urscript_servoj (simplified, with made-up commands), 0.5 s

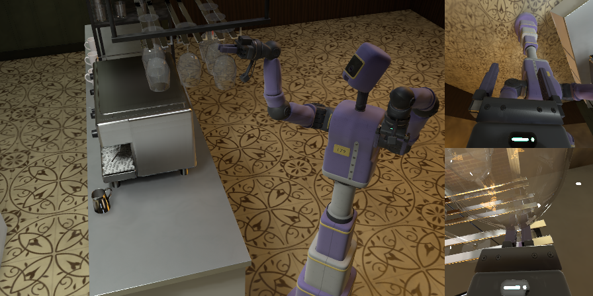R joints 115 19 3 70 -19 -77 -11, 359 -387 1072, 77 -59 23, 61 79 0, 7. L joints 163 16 -147 58 -24 115 -161, 299 161 841, -3 0 -100, 0 -100 0, 68. Torso joints 692. Camera 1455 275 1666, -67 -41 -61, -51 86 -2
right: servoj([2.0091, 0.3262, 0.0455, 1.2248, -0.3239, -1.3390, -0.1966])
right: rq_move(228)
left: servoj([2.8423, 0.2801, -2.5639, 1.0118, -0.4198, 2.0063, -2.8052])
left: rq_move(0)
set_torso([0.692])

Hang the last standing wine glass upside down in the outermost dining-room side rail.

right: servoj([1.9974, 0.3518, 0.0519, 1.2653, -0.3250, -1.3619, -0.2178])
right: rq_move(255)
